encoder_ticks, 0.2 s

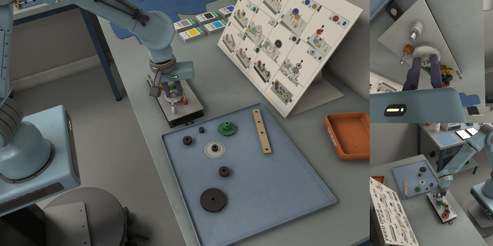R joints 25 27 23 111 -28 51 -78, 519 -61 61, 1 0 -100, -94 33 -1, 22. Torso joints 404. Base. Camera 396 -674 589, 16 67 -73, 92 -36 -12
2329,2361,2304,3313,1725,2626,1165,22,404,0,0,2048

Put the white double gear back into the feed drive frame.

2330,2357,2305,3319,1727,2622,1167,28,404,0,0,2048
